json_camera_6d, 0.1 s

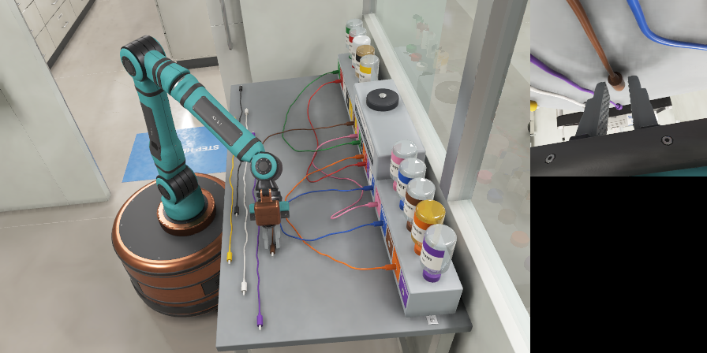R 21 195 1281, 7 99 -7, 99 -8 -9, 22. Camera 1031, -11 -73 -68
{"arm": {"position": [0.021, 0.195, 1.281], "rotation": [0.091, 0.068, 0.994, 0.993, -0.080, -0.085], "gripper": 0.022}}

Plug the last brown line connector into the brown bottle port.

{"arm": {"position": [0.021, 0.199, 1.282], "rotation": [0.093, 0.068, 0.993, 0.993, -0.077, -0.088], "gripper": 0.022}}
